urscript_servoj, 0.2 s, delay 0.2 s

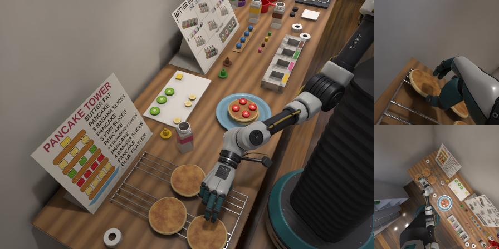R joints 31 -4 64 47 -37 -53, 681 -73 932, 49 30 -82, 70 42 57, 47, tips 15 16 124, 23 78 125, 6 78 126, -10 40 66, -21 39 60. Torso joints 455. Base. Camera 902 197 1760, -31 -55 -77, -85 53 -4
servoj([0.5485, -0.0716, 1.1152, 0.8152, -0.6430, -0.9313])
rq_move(130)
set_thumb([0.015, 0.016, 0.124])
set_index([0.023, 0.078, 0.125])
set_middle([0.006, 0.078, 0.126])
set_ring([-0.010, 0.040, 0.066])
set_little([-0.021, 0.039, 0.060])
set_torso([0.455])
set_base([0.000, 0.000, 0.0000])

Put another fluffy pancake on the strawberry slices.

servoj([0.6122, -0.0623, 0.9319, 0.9574, -0.5765, -1.1013])
rq_move(129)
set_thumb([0.015, 0.016, 0.125])
set_index([0.023, 0.078, 0.126])
set_base([0.000, 0.000, -0.0002])
